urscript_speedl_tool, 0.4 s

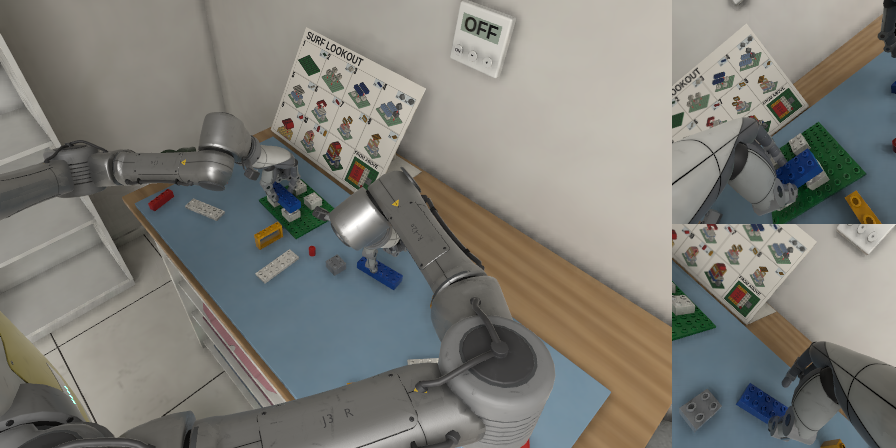R 95 715 583, 0 100 0, 64 0 77, 27, tips 14 20 134, 16 81 135, 7 47 80, -11 44 71. L -123 717 775, 0 100 1, -76 1 -64, 13, tips 15 -30 134, 16 -71 135, 7 -48 67, -11 -46 60. Base. Camera 1585, 0 73 69, 100 0 0

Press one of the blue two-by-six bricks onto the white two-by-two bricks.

speedl(in_tool([0.000, 0.000, 0.000, 0.00, 0.00, 0.00]), a=5) # right
rq_move(187) # right
set_thumb([0.000, 0.000, 0.000]) # right
set_index([0.000, 0.000, 0.000]) # right
set_middle([0.000, 0.000, 0.000]) # right
set_ring([0.000, 0.000, 0.000]) # right
speedl(in_tool([-0.004, 0.005, 0.015, -0.01, -0.01, 0.04]), a=5) # left
rq_move(255) # left
set_thumb([0.000, 0.000, 0.000]) # left
set_index([0.000, 0.000, 0.000]) # left
set_middle([0.000, 0.000, 0.000]) # left
set_ring([0.000, 0.000, 0.000]) # left
set_base([0.000, 0.000, 0.000])
